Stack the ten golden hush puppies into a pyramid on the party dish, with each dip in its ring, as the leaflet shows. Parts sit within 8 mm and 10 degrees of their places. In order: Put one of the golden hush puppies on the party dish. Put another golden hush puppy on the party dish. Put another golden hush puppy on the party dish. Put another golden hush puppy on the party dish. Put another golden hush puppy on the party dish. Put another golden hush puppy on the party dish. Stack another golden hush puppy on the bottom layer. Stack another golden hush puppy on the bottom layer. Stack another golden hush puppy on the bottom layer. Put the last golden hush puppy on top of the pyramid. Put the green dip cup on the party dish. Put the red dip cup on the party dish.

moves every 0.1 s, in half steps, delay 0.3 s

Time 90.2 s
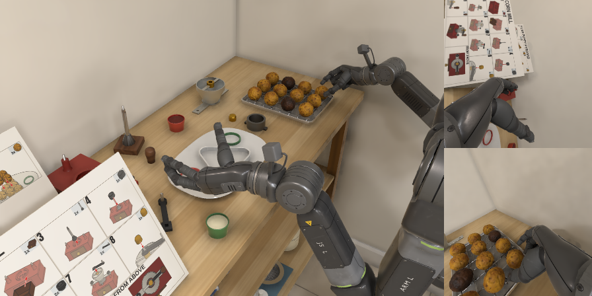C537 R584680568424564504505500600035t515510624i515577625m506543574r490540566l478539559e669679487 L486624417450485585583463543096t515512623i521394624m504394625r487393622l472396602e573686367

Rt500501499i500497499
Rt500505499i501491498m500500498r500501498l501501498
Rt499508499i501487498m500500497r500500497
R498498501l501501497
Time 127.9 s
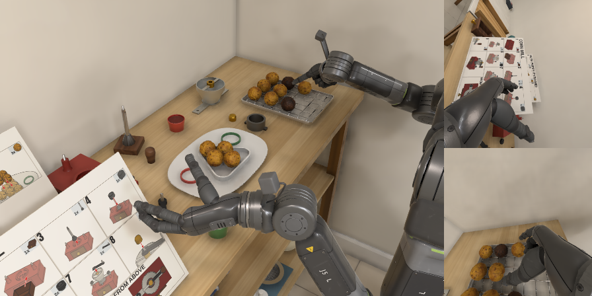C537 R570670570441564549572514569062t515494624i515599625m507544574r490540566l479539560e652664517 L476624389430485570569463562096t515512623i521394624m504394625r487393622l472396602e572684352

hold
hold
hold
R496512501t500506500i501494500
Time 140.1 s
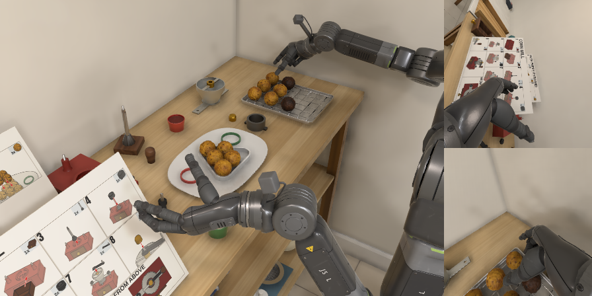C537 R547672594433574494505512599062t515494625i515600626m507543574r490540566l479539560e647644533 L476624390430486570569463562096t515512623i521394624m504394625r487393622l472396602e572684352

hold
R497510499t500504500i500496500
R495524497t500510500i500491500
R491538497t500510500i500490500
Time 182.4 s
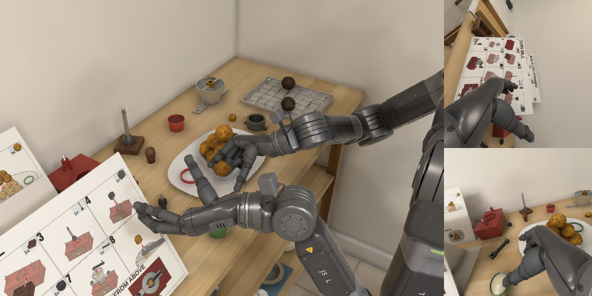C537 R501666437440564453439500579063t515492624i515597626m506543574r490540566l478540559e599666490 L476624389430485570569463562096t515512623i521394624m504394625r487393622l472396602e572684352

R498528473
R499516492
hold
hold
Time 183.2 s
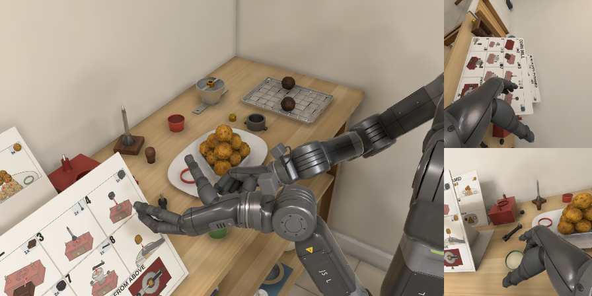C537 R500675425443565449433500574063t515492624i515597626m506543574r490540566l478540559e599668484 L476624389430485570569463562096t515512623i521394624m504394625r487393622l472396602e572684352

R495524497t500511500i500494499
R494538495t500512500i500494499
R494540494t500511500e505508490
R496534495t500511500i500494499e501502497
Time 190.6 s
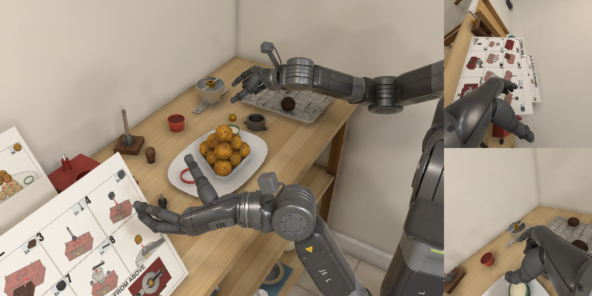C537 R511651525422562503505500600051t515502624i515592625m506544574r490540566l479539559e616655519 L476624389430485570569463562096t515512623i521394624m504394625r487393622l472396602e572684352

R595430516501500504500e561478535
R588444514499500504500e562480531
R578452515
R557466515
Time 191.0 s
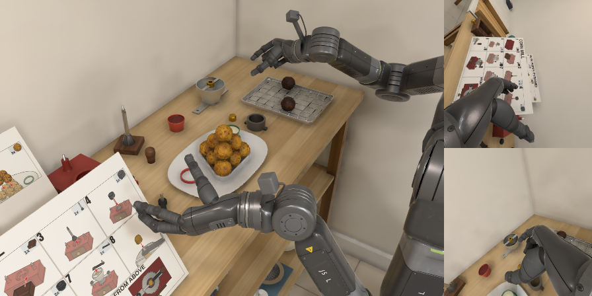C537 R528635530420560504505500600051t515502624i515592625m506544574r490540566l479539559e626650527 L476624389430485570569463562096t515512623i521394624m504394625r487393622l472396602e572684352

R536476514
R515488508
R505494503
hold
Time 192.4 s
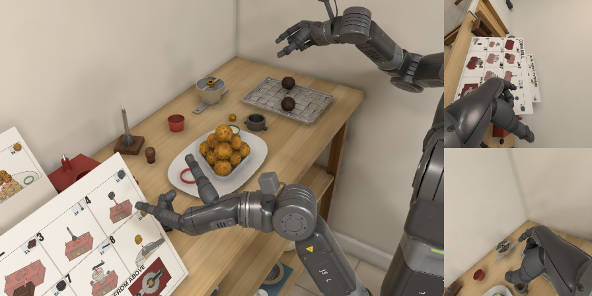C537 R541627533419559504505500600051t515502624i515592625m506544574r490540566l479539559e635647531 L476624389430485570569463562072t515512623i516395624m506455586r489459585l478456591e572684352

Lm500500496r500500498l500500498
Lr500500498l500500498
Lr500500498l500500498
Lr500500498
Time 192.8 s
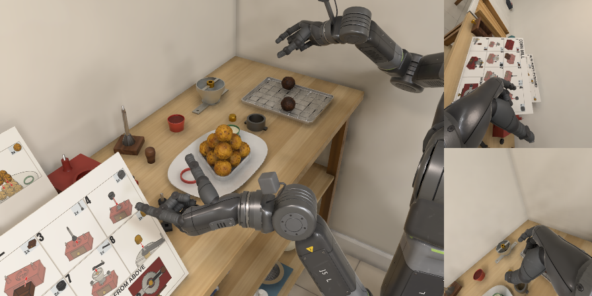C537 R541627533419559504505500600051t515502624i515592625m506544574r490540566l479539559e635647531 L476624389430485570569463562072t515512623i515395624m506457575r490460570l479461562e572684352

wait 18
L499484503
L495468512498502501500
L488450535494506502500
L479446559490512503500
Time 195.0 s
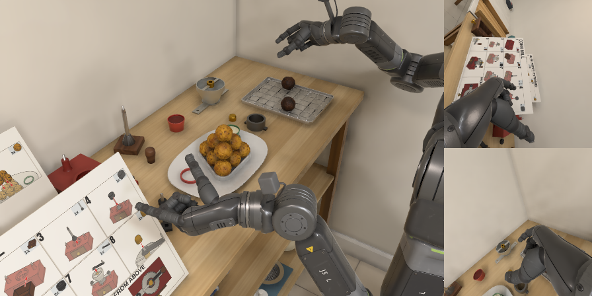C537 R541627533419559504505500600051t515502624i515592625m506544574r490540566l479539559e635647531 L476624390430486570569463562072t515512623i515395624m506457574r490460566l479461560e571684352

L472452582484520503500e402470516
L468466598480526504500e408464508
L468478605477530505500
L469486606477530505500
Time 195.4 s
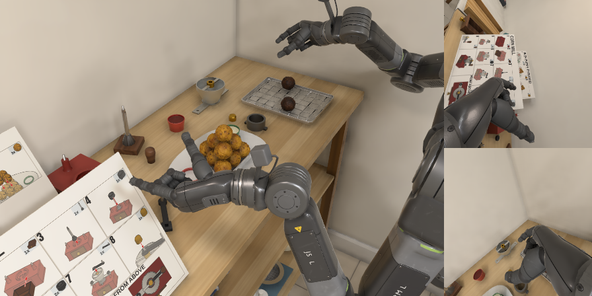C537 R541627533419559504505500600051t515502624i515592625m506544574r490540566l479539559e635647531 L473614400436489576574468559072t515512623i515395624m506457574r490460566l479461560e555680356

L471492608475530506500
L474498609475532506500
L476502610475532506500e445460518
L476504608477532507500e446458521
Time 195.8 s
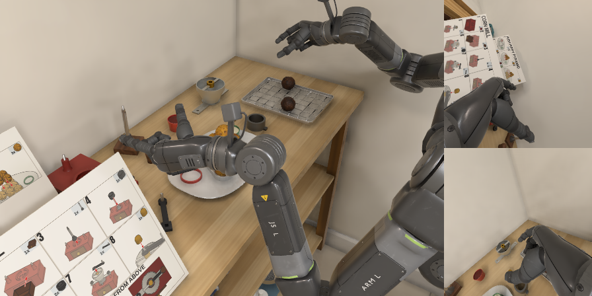C537 R540627533419559504505500600051t515502624i515592625m506544574r490540566l479539559e635647531 L467611422452500588586479547072t515512623i515395624m506457574r490460566l479461560e540673359

L478508610477530505500e450458528
L480512609477532505500
L483512610477532505500
L485516612477532505500
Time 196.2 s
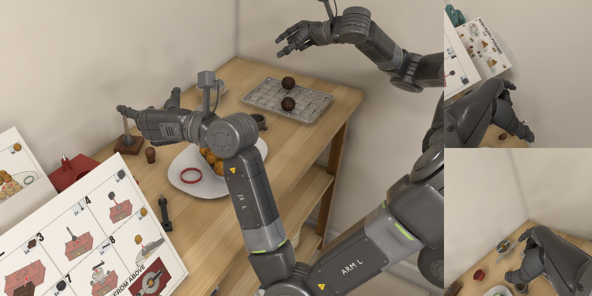C537 R540627533419559504505500600051t515502624i515592625m506544574r490540566l479539559e635647531 L462613444471514595595489531072t515512623i515395624m506457574r490460566l479461560e529665364

L486516614477530507500
L488518613477530507500
L491520612475530506500
L496522613475532506500
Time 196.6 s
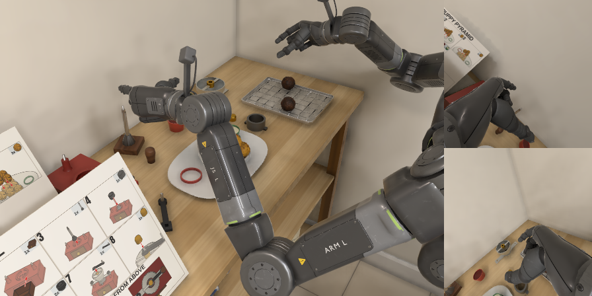C537 R540627533419559504505500600051t515502624i515592625m506544574r490540566l479539559e635647531 L459617466490529595599496511072t515512623i515395624m506457574r490460566l479461560e521655373

L497526610477532505500
L500530611477532505500
L504532612477530507500
L507536609477530507500
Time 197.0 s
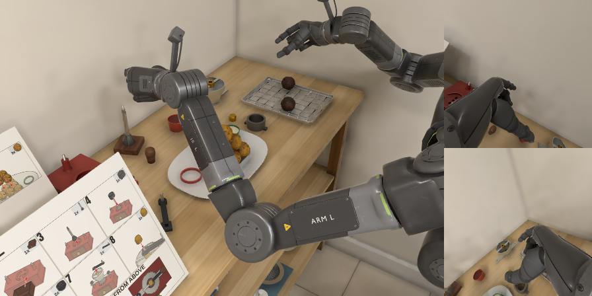C537 R540627533419559504505500600051t515502624i515592625m506544574r490540566l479539559e635647531 L458622488509544589600500490072t515512623i515395624m506457574r490460566l479461560e515644386

L509540600478526505500
L510540591482522504500
L514542577487518504500
L519546565490512503500
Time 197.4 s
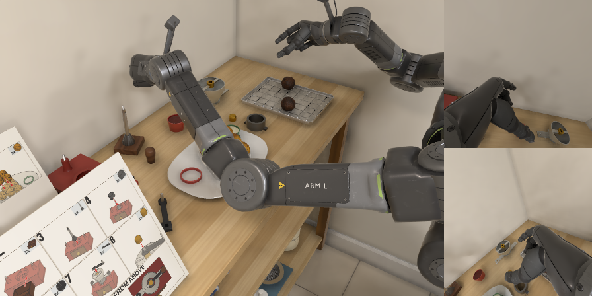C537 R540627534419559504505500600051t515502624i515592625m506544574r490540566l479539559e635647531 L459630509524558578595501470072t515512623i515395624m506457574r490460566l479461560e515630404

L517546547494506502500
L514540529
L506526513
L503512503
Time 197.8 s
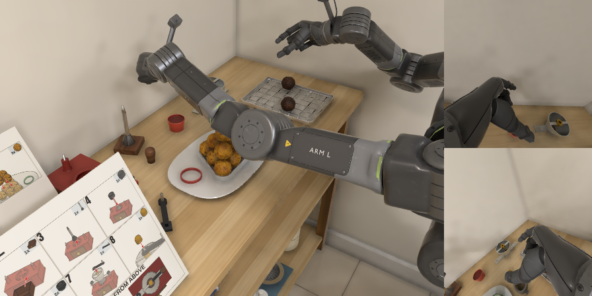C537 R540627534419559504505500600051t515502624i515592625m506544574r490540566l479539559e635647531 L462639522530564571592500461072t515512623i515395624m506457574r490460566l479461560e522616420

hold
hold
hold
hold
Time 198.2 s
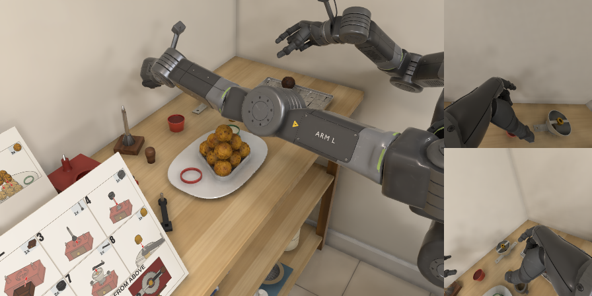C537 R540627534419559504505500600051t515502624i515592625m506544574r490540566l479539559e635647531 L462643524530564571592500461072t515512623i515395624m506457574r490460566l479461560e525610424

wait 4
R501500497e496510495 L503500495
R499512498e484540482 L501512496e494530495
R499528496e471574467 L501532496e489564491
R497546497e466598458 L501548497e489586493
R497558499e468604453 L499560498e490594495
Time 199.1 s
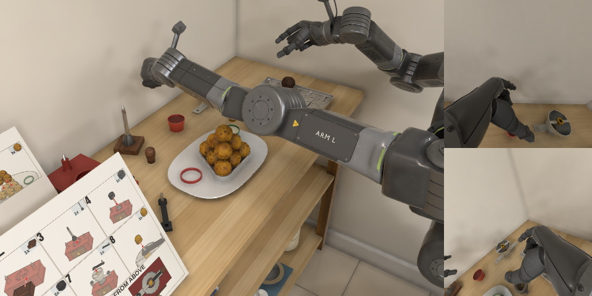C537 R541627534419559504505500600051t515502624i515592625m506544574r490540566l479539559e635649530 L462643524530564571592500461072t515512623i515395624m506457574r490460566l479461560e525613424

R499554498e470594464 L499552496e491588497
R501544497e468580472 L501546496500500500500e491584497
R501540497500500500500e467574475 L503540497e491580499
R501542497e465572475 L503542497e492578501
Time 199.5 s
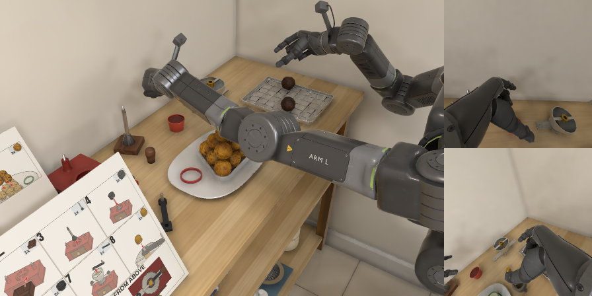C537 R540637534419559503504501600051t515502624i515592625m506544574r490540566l479539559e629669521 L462654525530564570592500461072t515512623i515395624m506457574r490460566l479461560e523630422

R501542497e465572475 L501540497e492578501
R501540496e459574471 L501540496e492578502
R501538496e453574465 L503538495e493578504
R501528496e443568466 L503526495e494574506
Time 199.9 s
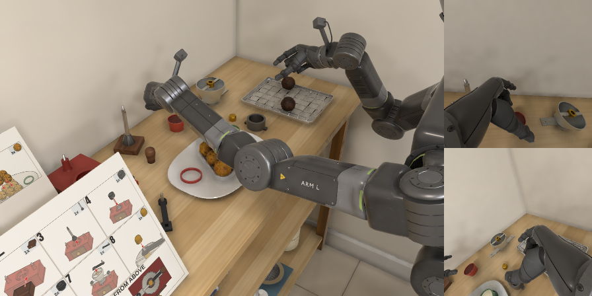C537 R540647534420559503504501600051t515502624i515592625m506544574r490540566l479539559e623683517 L462663524530565570592499461072t515512623i515395624m506457574r490460566l479461560e521647422

R503510497503502501500e441550466 L503506497e496552508
Re458526473 L503496497e498524507
hold
hold
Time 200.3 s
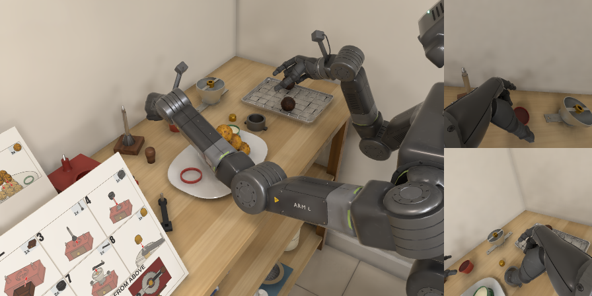C537 R540654534419559503504501600051t515502624i515592625m506544574r490540566l479539559e612696510 L462670524530565570592499462072t515512623i515395624m506457574r490460566l479461560e520661423

hold
hold
hold
L501498497501500502500
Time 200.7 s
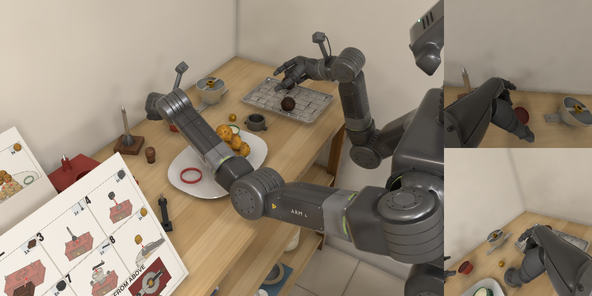C537 R541653533419559504505500600051t515502624i515592625m506544574r490540566l479539559e610697508 L462669524530565570592500461072t515512623i515395624m506457574r490460566l479461560e520662423

hold
L501498497
hold
hold
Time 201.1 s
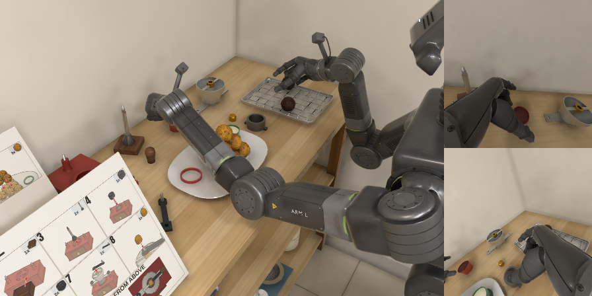C537 R540653534419559504505500600051t515502624i515592625m506544574r490540566l479539559e610697508 L462669524529565570592500461072t515512623i515395624m506457574r490460566l479461560e520662423

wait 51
Le486492488
Le476488476
Le471484474
Le474482477
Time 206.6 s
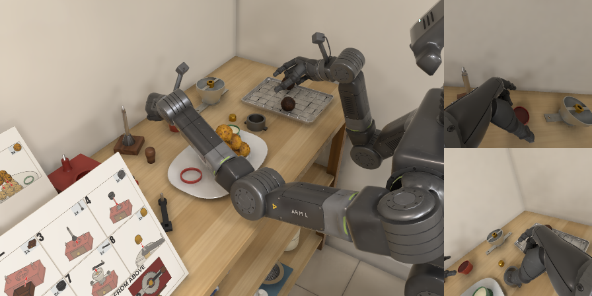C537 R540653534419559504505500600051t515502624i515592625m506544574r490540566l479539559e610697508 L462669524529565570592500461072t515512623i515395624m506457574r490460566l479461560e519662422

Le476480478
Le477478480
Le477478482
Le480476483
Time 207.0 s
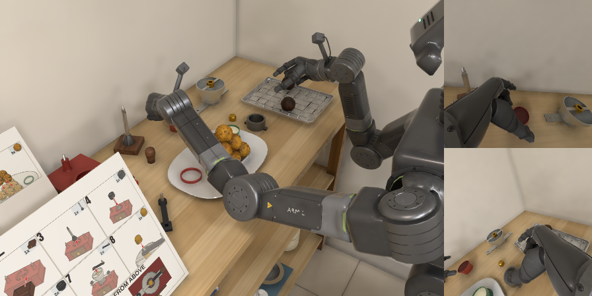C537 R540653534419559504505500600051t515502624i515592625m506544574r490540566l479539559e610697508 L462669524529565570592500462072t515512623i515395624m506457574r490460566l479461560e514659417

hold
hold
hold
hold
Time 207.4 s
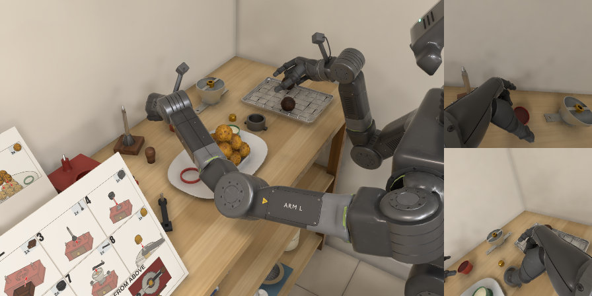C537 R540653534419559504505500600051t515502624i515592625m506544574r490540566l479539559e610697508 L462669524529565570592500462072t515512623i515395624m506457574r490460566l479461560e510655414

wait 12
L502508499t500496501i500509502
L505522503t500491502i500515502
L506542506t500489501i500516501
L507552510502500499500t500487500i500512500
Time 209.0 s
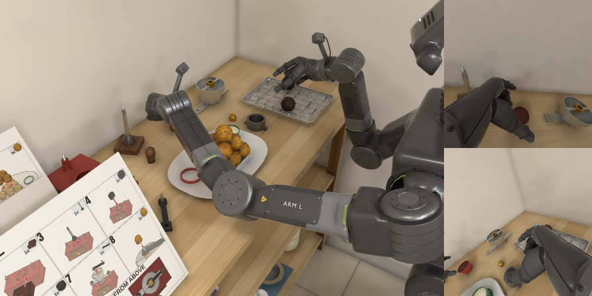C537 R540653534419559504505500600051t515502624i515592625m506544574r490540566l479539559e610697508 L462669524529565570592500461072t515512623i515395624m506457574r490460566l479461560e510655414

L507554508t500489500i500511500
L507546508t500489500i500512500
L506532505t500488500i500512500
L505524503t500489500i500512500
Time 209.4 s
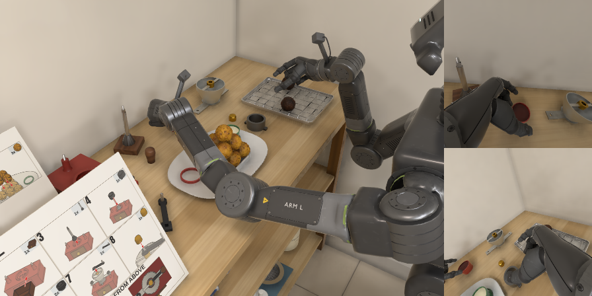C537 R540654534419559504505500600051t515502624i515592625m506544574r490540566l479539559e610697508 L463678526530564571592500461049t515498624i515413625m506457574r490460566l479461560e513659416

Lt500490500i500499500
L502502499t500501500i500502500
Lt500497500i501506499m500500499r500500498l500500499
Lt499493499i501513498m500500497r500500497l500500497
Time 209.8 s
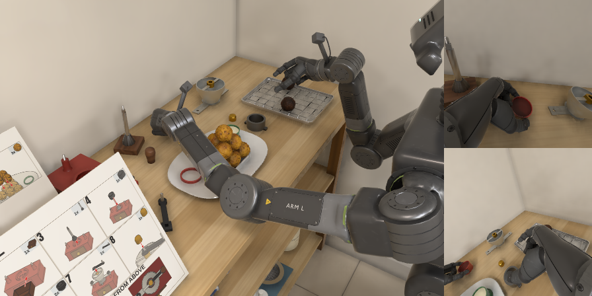C537 R540653534419559504505500600051t515502624i515592625m506544574r490540566l479539559e610697508 L464684527529564571592500461032t515488625i515425626m506457574r490460566l479461560e515660417

Lt500490499i501512498m500500497l501500497
L503494497t500488499i501513498m500500497r500500497
L503482497t500487499m500500497r500500497l501499497
L502466493m500500497
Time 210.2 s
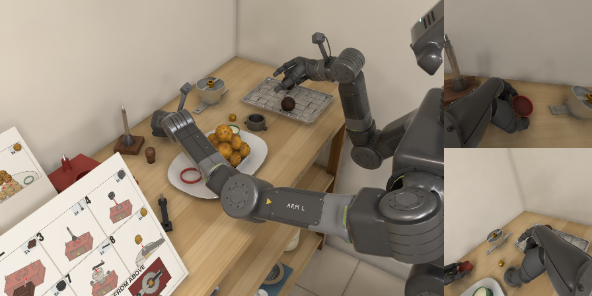C537 R540654534419559504505500600051t515502624i515592625m506544574r490540566l479539559e610697508 L464685528530564571592500461031t516487625i515426625m506456572r490460564l479461558e515660417

L508444472500494500500m500500497r500500497e473500460
L515438443500486500500m500500497r500500497l500500498
R501496496 L523446415500476500500
L527460401500470500500m500500497r500499497l500500498
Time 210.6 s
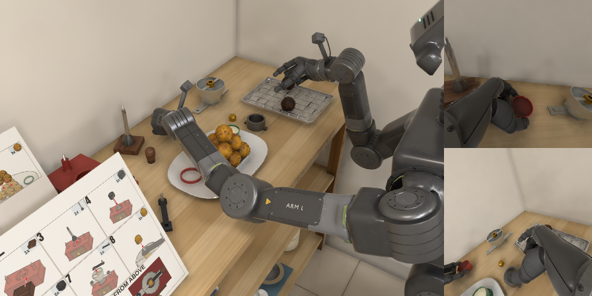C537 R540654534419559504505500600051t515502624i515592625m506544574r490540566l479539559e610697508 L464681527529564571592500462030t515487625i515426626m506456569r490460561l479460555e513660414

L531472392500466500500
L532482389501466497500
L533490387501466497500m500499498r500499499l500499499
L533496385499464498500
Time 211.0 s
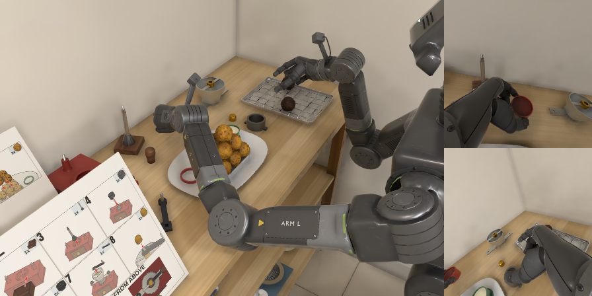C537 R540653533419559504505500600051t515502624i515592625m506544574r490540566l479539559e610697508 L468672511517564575598501478030t515487625i515426626m506456565r490460558l479460553e507668396

L533502387500464500500e509532428
L530508390500466500500t502488498r499499499l500499499
L528516403500472500500
L522520417497478499500
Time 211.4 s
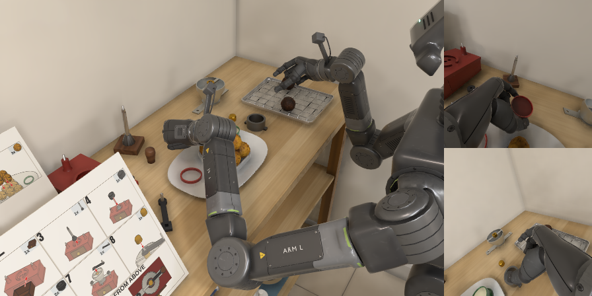C537 R540653533419559504505500600051t515502624i515592625m506544574r490540566l479539559e610697508 L474670489498564577600500502031t515487625i515426626m506455563r490459557l478459552e509676381

L516524445497486499500
L509522468
L504516486
L502504493
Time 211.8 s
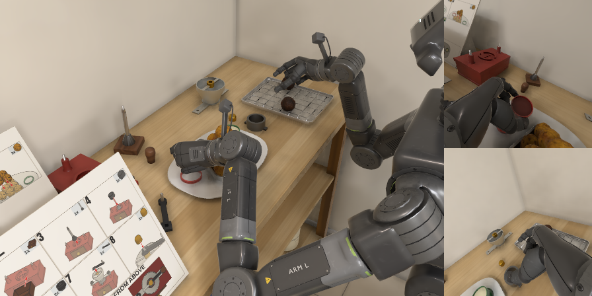C537 R540653533419559504505500600051t515502624i515592625m506544574r490540566l479539559e610697508 L478673471485564575598500520031t515487624i515426626m506455563r490458556l478458551e512681370

hold
hold
hold
hold
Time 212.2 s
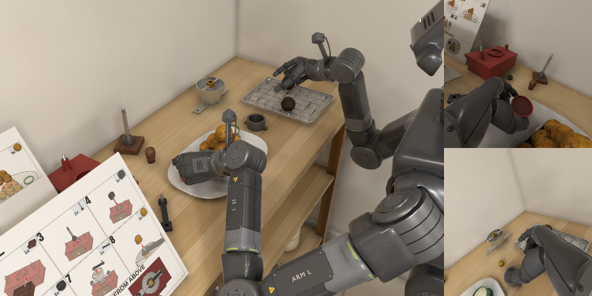C537 R540653533419559504505500600051t515502624i515592625m506544574r490540566l479539559e610697508 L479676468484564575598500521031t515487624i515426626m506455563r490458556l478458551e512682368

hold
L504496499
hold
hold
L504496499
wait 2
L499508498
L497520499
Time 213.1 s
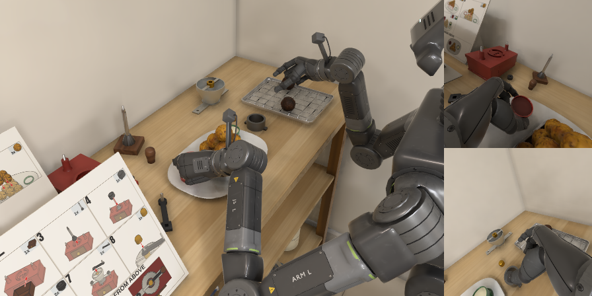C537 R540653533419559504505500600051t515502624i515592625m506544574r490540566l479539559e610697508 L479676468484564575598500521031t515487624i515426626m506455563r490458556l478458551e512682368

L497526497
L499522498e505504488
L499520498
L500514500
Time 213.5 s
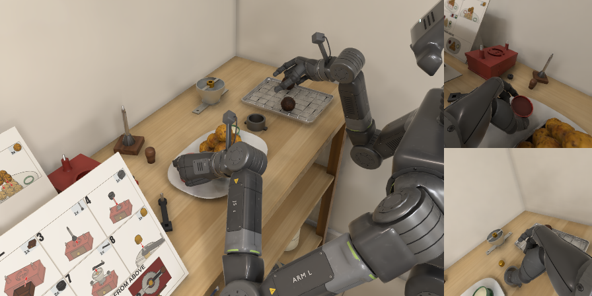C537 R540653533419559504505500600051t515502624i515592625m506544574r490540566l479539559e610697508 L479679468484564575598500521031t515487624i515426626m506455563r490458556l478458551e514684367

L502508499
hold
hold
hold
